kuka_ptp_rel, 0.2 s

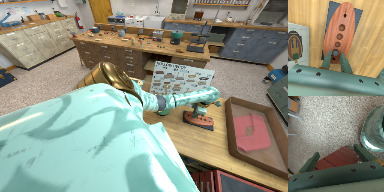R joints -39 0 8 104 19 -101 36, 16 -340 734, -37 -26 -89, 9 94 -31, 110. L joints 36 18 -21 72 68 -122 15, 509 271 902, 0 -1 -100, -65 -76 1, 27. Torso joints 449. Base. Head 69 48. Camera 62 73 1484, 24 62 -75, 93 -36 0

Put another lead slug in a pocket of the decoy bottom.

L: PTP_REL {A1 -4.97, A2 1.82, A3 2.44, A4 10.80, A5 6.19, A6 -9.11, A7 9.00}
L: GRIP(33.4)
